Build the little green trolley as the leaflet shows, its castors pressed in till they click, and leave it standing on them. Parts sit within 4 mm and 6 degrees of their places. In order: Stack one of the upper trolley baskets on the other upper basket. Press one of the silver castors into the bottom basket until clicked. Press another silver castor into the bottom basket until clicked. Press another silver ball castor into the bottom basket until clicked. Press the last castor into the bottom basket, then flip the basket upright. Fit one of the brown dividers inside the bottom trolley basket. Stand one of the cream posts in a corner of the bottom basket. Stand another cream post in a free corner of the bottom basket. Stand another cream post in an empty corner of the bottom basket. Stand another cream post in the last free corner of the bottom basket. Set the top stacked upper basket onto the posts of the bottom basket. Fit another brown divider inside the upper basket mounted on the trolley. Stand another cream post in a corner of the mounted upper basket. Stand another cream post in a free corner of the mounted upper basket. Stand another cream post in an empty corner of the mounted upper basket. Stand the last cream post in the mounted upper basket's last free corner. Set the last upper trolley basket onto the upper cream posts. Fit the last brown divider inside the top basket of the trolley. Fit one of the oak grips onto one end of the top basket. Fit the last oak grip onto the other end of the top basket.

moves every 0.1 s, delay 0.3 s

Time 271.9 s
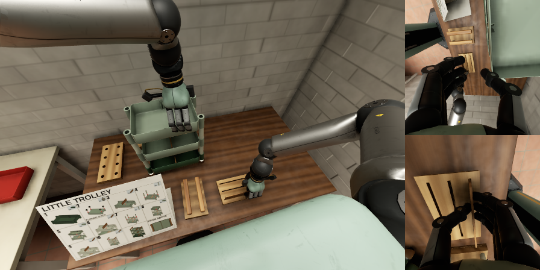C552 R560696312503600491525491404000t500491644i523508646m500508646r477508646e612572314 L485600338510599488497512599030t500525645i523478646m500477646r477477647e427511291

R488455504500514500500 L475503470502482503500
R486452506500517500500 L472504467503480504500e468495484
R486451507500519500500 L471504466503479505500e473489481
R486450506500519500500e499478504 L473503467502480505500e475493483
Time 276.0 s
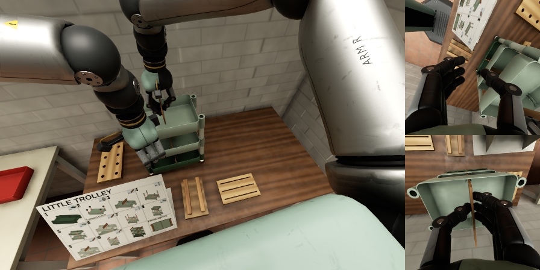C552 R464596354491600497405491470000t500490644i523507646m500507646r477507646e538509323 L462604310500600500440500580030t500525645i523477646m500477646r477477647e399509277

hold
hold
R500503501503500502500
R499507503505500503500
R500509502
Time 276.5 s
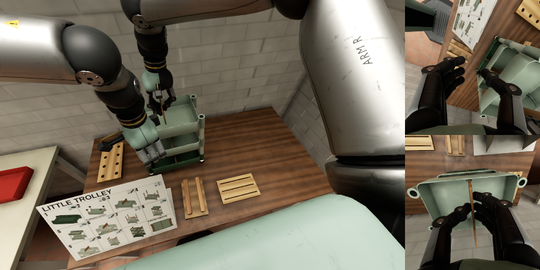C552 R465596355491600497405491470000t500490644i523507646m500507646r477507646e539509324 L462604310500600500440500580030t500525645i523477646m500477646r477477647e400509277

R500509500501501501500
R500509500
R501508499
R502505497
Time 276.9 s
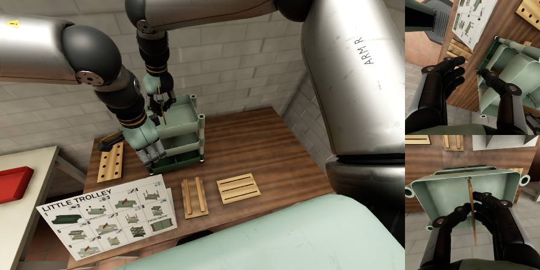C552 R464600356488599502405489470000t500490644i523507646m500507646r477507646e540511325 L462604310500600500440500580030t500525645i523477646m500477646r477477647e399509277

R502503496
R501503498497500499500
R500505500493500498500
R500510501
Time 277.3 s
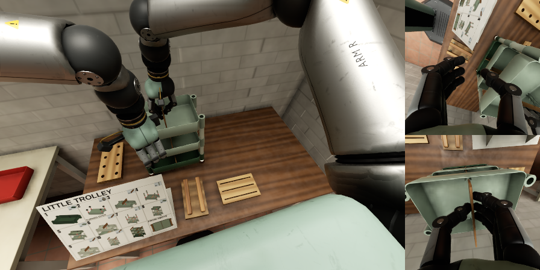C552 R464603355488599502405489470000t500491644i523507646m500507646r477507646e541513326 L462604310500600500440500580030t500525645i523477646m500477646r477477647e400509277

R500513500
R500516499500500500500
R501518499e494509503
R501517499
